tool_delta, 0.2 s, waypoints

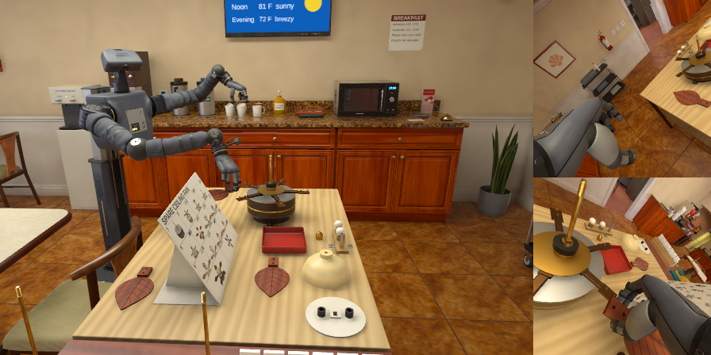R -150 521 1429, -3 100 -2, 61 0 -79, 28, tips 15 23 124, 24 66 125, 5 66 125, -10 42 56, -22 42 51. L -144 260 2041, 16 98 -6, -92 17 35, 37, tips 15 -11 124, 15 -82 125, 7 -43 74, -10 -40 66, -22 -39 60. Base. Camera 1437, 0 32 95, 100 1 0

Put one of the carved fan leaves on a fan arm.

R515530503499500508486t503531489i498485495m500483493r500500500l501499501 L499501500499500502499t500500500i500500500m500500500r500500500l500500500 B500500500
